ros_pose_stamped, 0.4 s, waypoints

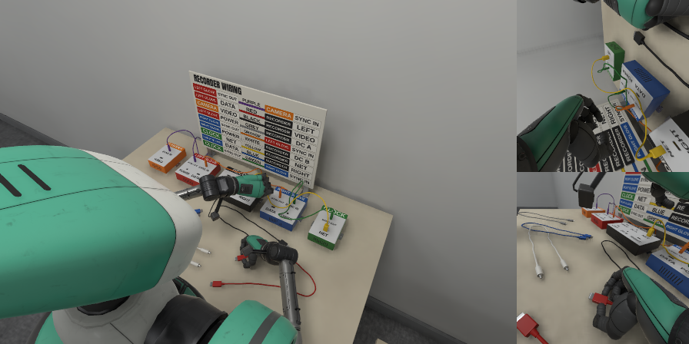R 383 47 -1, -33 36 -87, 74 68 0, 7, tips 17 30 106, 18 60 108, 6 43 74, -10 40 66, -22 40 59. L 592 92 154, 87 14 -46, -15 99 1, 9, tips 18 -30 106, 18 -65 108, 6 -43 74, -10 -40 66, -21 -39 60. Base. Camera -27 -265 917, 61 36 -70, 50 -86 -1
right_pose: {position: {x: 0.3830, y: 0.0475, z: -0.0011}, orientation: {x: -0.389, y: -0.886, z: -0.103, w: 0.229}}
right_gripper: {position: 0.0065}
right_thumb: {thumb_x: 0.0173, thumb_y: 0.0301, thumb_z: 0.1064}
right_index: {index_x: 0.0181, index_y: 0.0596, index_z: 0.1083}
right_middle: {middle_x: 0.0063, middle_y: 0.0435, middle_z: 0.0738}
right_ring: {ring_x: -0.0097, ring_y: 0.0402, ring_z: 0.0662}
right_little: {little_x: -0.0215, little_y: 0.0396, little_z: 0.0590}
left_pose: {position: {x: 0.5921, y: 0.0916, z: 0.1540}, orientation: {x: -0.063, y: 0.854, z: 0.044, w: 0.515}}
left_gripper: {position: 0.0092}
left_thumb: {thumb_x: 0.0175, thumb_y: -0.0297, thumb_z: 0.1064}
left_index: {index_x: 0.0177, index_y: -0.0646, index_z: 0.1075}
left_middle: {middle_x: 0.0063, middle_y: -0.0433, middle_z: 0.0744}
left_ring: {ring_x: -0.0098, ring_y: -0.0401, ring_z: 0.0659}
left_little: {little_x: -0.0209, little_y: -0.0392, little_z: 0.0596}
base: {forward: 0.0000, left: 0.0000, turn_left: 0.000}

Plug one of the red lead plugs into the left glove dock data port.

right_pose: {position: {x: 0.3836, y: 0.0474, z: 0.0244}, orientation: {x: -0.389, y: -0.887, z: -0.103, w: 0.229}}
right_gripper: {position: 0.0000}
right_thumb: {thumb_x: 0.0181, thumb_y: 0.0347, thumb_z: 0.1048}
right_index: {index_x: 0.0191, index_y: 0.0550, index_z: 0.1057}
right_middle: {middle_x: 0.0063, middle_y: 0.0435, middle_z: 0.0694}
right_ring: {ring_x: -0.0097, ring_y: 0.0402, ring_z: 0.0615}
right_little: {little_x: -0.0210, little_y: 0.0396, little_z: 0.0565}
left_pose: {position: {x: 0.5920, y: 0.0916, z: 0.1542}, orientation: {x: -0.064, y: 0.853, z: 0.044, w: 0.515}}
left_gripper: {position: 0.0094}
left_index: {index_x: 0.0175, index_y: -0.0645, index_z: 0.1073}
left_middle: {middle_x: 0.0063, middle_y: -0.0433, middle_z: 0.0746}
left_ring: {ring_x: -0.0098, ring_y: -0.0402, ring_z: 0.0653}
left_little: {little_x: -0.0215, little_y: -0.0392, little_z: 0.0590}
base: {forward: 0.0001, left: 0.0001, turn_left: 0.000}
